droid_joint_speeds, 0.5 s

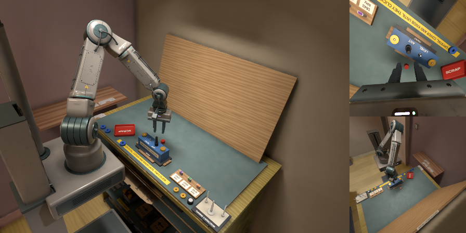R joints -47 38 -61 129 53 44 89, 444 -18 972, 1 2 -100, -63 77 1, 32. Torso joints 594. Base. Camera -179 -739 1700, 59 58 -56, 73 -68 7

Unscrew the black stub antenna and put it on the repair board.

[-0.10, 0.09, -0.23, 0.15, 0.19, 0.08, 0.79, 0.71, 0.002, 0.000, 0.000, 0.000]
